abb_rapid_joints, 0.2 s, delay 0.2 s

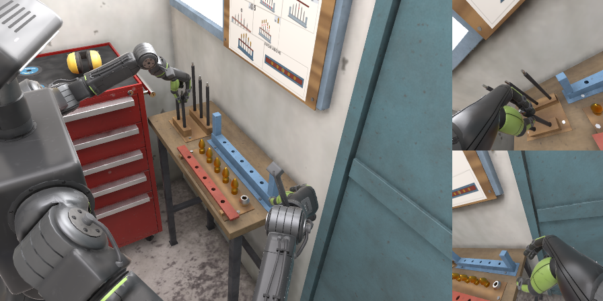R joints 40 53 -44 112 60 -43 70, 522 -129 184, 8 76 -64, 99 -10 1, 46, tips 15 16 124, 24 77 125, 6 77 125, -10 40 66, -21 39 59. L joints 23 59 -6 99 47 -74 22, 515 466 157, 6 2 -100, -98 -20 -6, 3, tips 15 -37 124, 24 -53 126, 6 -57 125, -10 -40 59, -20 -38 54. Torso joints 430. Base. Camera 78 -614 818, 39 69 -61, 87 -49 1
T_ROB_R: MoveAbsJ [40.3,53.5,-43.8,111.9,59.7,-42.7,69.7], vmax, fine, tool0;
T_ROB_R: g_MoveTo 45.5;
T_ROB_R: Set_thumb [15.1,16.4,124.5];
T_ROB_R: Set_index [23.7,76.9,125.5];
T_ROB_R: Set_middle [6.0,76.9,125.4];
T_ROB_R: Set_ring [-9.8,40.1,66.5];
T_ROB_R: Set_little [-21.1,39.4,59.3];
T_ROB_L: MoveAbsJ [23.2,59.1,-5.8,98.5,47.4,-74.4,21.9], vmax, fine, tool0;
T_ROB_L: g_MoveTo 2.5;
T_ROB_L: Set_thumb [15.2,-37.2,123.9];
T_ROB_L: Set_index [23.8,-52.7,125.8];
T_ROB_L: Set_middle [6.0,-56.7,125.5];
T_ROB_L: Set_ring [-9.5,-40.4,58.8];
T_ROB_L: Set_little [-20.5,-38.2,54.0];
Set_torso [429.8];
Set_base [0.0,0.0,0.0];

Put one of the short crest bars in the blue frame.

T_ROB_R: g_MoveTo 45.8;
T_ROB_R: Set_thumb [15.1,16.3,124.5];
T_ROB_R: Set_index [23.9,76.7,125.5];
T_ROB_R: Set_middle [6.1,77.1,125.4];
T_ROB_R: Set_ring [-10.3,40.2,66.4];
T_ROB_R: Set_little [-20.8,39.4,59.2];
T_ROB_L: MoveAbsJ [28.6,60.1,-6.6,99.6,49.2,-79.7,22.2], vmax, fine, tool0;
T_ROB_L: g_MoveTo 0.0;
T_ROB_L: Set_thumb [16.2,-46.8,120.8];
T_ROB_L: Set_index [22.6,-48.3,124.2];
T_ROB_L: Set_middle [5.9,-51.6,123.3];
T_ROB_L: Set_ring [-9.8,-40.6,58.5];
T_ROB_L: Set_little [-19.2,-38.4,53.9];
Set_base [0.0,0.1,0.0];
